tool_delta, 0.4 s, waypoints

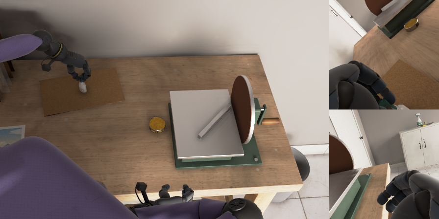R 87 1019 494, 14 57 81, 99 0 -17, 37, tips 17 14 106, 26 66 107, 7 66 107. L -257 1026 938, 5 100 0, -99 5 -14, 2, tips 17 -31 106, 26 -48 106, 7 -48 106. Camera 1104, 4 79 61, 100 -5 0

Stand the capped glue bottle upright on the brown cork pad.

R500500500500500500501t500500500i500500500m500500500 L500500500500500500501t500501500i500498500m500498500
